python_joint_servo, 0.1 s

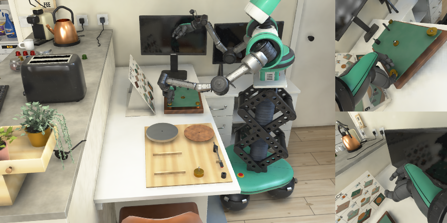R joints 41 16 -8 116 7 -91 79, 601 -200 384, 59 50 -63, 65 -76 1, 20, tips 14 23 124, 15 71 126, 7 44 74, -10 40 66, -22 39 59. L joints 53 23 -31 56 74 -87 -84, 566 179 76, 3 0 -100, 7 100 0, 25, tips 16 -35 121, 24 -75 125, 6 -76 126, -10 -40 66, -21 -39 60. Torso joints 265. Base. Camera 183 1952 1034, 19 -85 -49, -98 -21 -2
right.servo_j([0.724, 0.272, -0.140, 2.032, 0.126, -1.586, 1.384])
right.gripper.move(0.020)
right.move_thumb(0.014, 0.023, 0.124)
right.move_index(0.015, 0.071, 0.126)
right.move_middle(0.007, 0.044, 0.074)
right.move_ring(-0.010, 0.040, 0.066)
right.move_little(-0.022, 0.039, 0.059)
left.servo_j([0.924, 0.406, -0.547, 0.974, 1.295, -1.524, -1.471])
left.gripper.move(0.025)
left.move_thumb(0.016, -0.035, 0.121)
left.move_index(0.024, -0.075, 0.125)
left.move_middle(0.006, -0.076, 0.126)
left.move_ring(-0.010, -0.040, 0.066)
left.move_little(-0.021, -0.039, 0.060)
torso.move(0.265)
base.move(0.000, 0.000, 0.000)

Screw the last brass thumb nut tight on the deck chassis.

right.servo_j([0.733, 0.269, -0.146, 2.019, 0.123, -1.583, 1.384])
right.move_thumb(0.015, 0.023, 0.124)
right.move_index(0.015, 0.070, 0.126)
right.move_ring(-0.010, 0.040, 0.065)
right.move_little(-0.021, 0.039, 0.059)
left.servo_j([0.907, 0.395, -0.545, 0.926, 1.296, -1.501, -1.482])
left.gripper.move(0.043)
left.move_thumb(0.023, -0.015, 0.125)
left.move_ring(-0.010, -0.040, 0.065)
torso.move(0.264)
